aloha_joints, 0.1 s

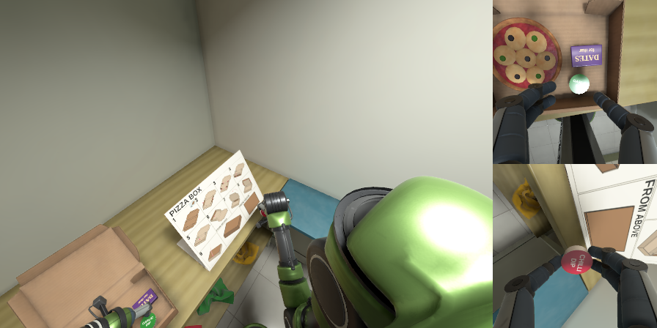R joints 22 -7 126 -12 -114 -26, 457 -380 907, 65 -16 -75, 76 12 64, 37, tips 0 -26 145, 12 28 146, -12 29 147. L joints 11 -19 145 48 -109 109, 343 180 951, 17 -5 -98, 17 -98 8, 56, tips 0 37 145, 12 -36 147, -12 -36 147. Torso joints 620. Base. Head -33 41. Camera 102 -46 1634, 63 -41 -66, -54 -84 0
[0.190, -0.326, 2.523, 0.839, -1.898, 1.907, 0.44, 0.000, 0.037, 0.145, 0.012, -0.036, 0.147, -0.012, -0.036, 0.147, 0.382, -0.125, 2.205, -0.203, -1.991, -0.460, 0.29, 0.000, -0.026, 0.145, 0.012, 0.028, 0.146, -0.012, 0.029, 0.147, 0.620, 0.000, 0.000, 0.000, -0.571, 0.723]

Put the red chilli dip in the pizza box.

[0.221, -0.333, 2.526, 0.859, -1.904, 1.897, 0.45, 0.000, 0.037, 0.145, 0.012, -0.036, 0.147, -0.012, -0.037, 0.147, 0.371, -0.219, 2.267, 0.015, -1.993, 0.004, 0.17, 0.000, -0.017, 0.142, 0.012, 0.026, 0.145, -0.012, 0.018, 0.145, 0.620, 0.000, 0.000, 0.000, -0.571, 0.723]
